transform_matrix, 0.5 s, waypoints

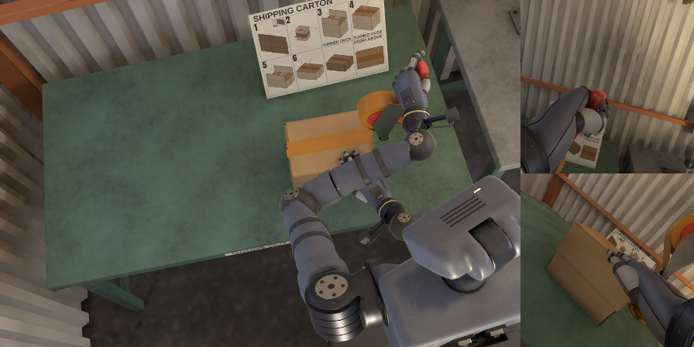R 433 34 127, 47 11 -87, 85 20 49, 30, tips 56 104 74, 27 143 97, 4 153 102, -18 144 98, -40 123 85. L 570 -178 454, 61 -69 -39, -77 -41 -49, 0, tips 22 -72 100, 21 -77 127, 5 -32 80, -9 -28 77, -23 -42 105. Base. Camera -91 281 1674, 39 1 -92, -27 -95 -12
right matrix: -0.226 0.852 0.473 0.433 0.974 0.198 0.109 0.034 -0.001 0.485 -0.875 0.127; gripper: 0.030; thumb: 0.056 0.104 0.074; index: 0.027 0.143 0.097; middle: 0.004 0.153 0.102; ring: -0.018 0.144 0.098; little: -0.040 0.123 0.085
left matrix: -0.177 -0.771 0.611 0.570 -0.597 -0.409 -0.690 -0.178 0.782 -0.487 -0.388 0.454; gripper: 0.000; thumb: 0.022 -0.072 0.100; index: 0.021 -0.077 0.127; middle: 0.005 -0.032 0.080; ring: -0.009 -0.028 0.077; little: -0.023 -0.042 0.105
base: 0.000 0.000 0.000

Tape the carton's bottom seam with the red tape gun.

right matrix: -0.224 0.876 0.428 0.431 0.975 0.201 0.098 0.032 0.000 0.439 -0.899 0.116; gripper: 0.015; thumb: 0.055 0.104 0.074; index: 0.025 0.134 0.106; middle: 0.005 0.147 0.109; ring: -0.017 0.140 0.102; little: -0.040 0.122 0.086
left matrix: -0.151 -0.786 0.600 0.589 -0.438 -0.491 -0.753 -0.061 0.886 -0.377 -0.270 0.491; thumb: 0.023 -0.086 0.084; index: 0.021 -0.061 0.126; middle: 0.006 -0.030 0.075; ring: -0.008 -0.027 0.071; little: -0.020 -0.037 0.102
